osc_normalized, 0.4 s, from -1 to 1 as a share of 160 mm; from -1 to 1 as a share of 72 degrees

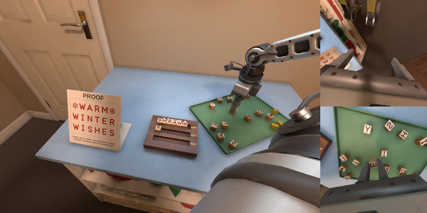R 259 -551 82, 0 -1 -100, 15 -99 1, 21. L 283 189 277, 0 0 -100, 0 100 0, 110. Base. Head -37 43. Camera 106 -50 473, 58 -44 -68, -61 -79 0

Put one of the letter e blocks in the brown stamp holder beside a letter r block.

[0.242, 0.618, 0.001, 0.002, 0.002, 0.159, 0.78, 0.000, 0.000, 0.000, 0.000, 0.000, 0.000, -1.00, 0.000, 0.000, 0.000, 0.000, 0.000]
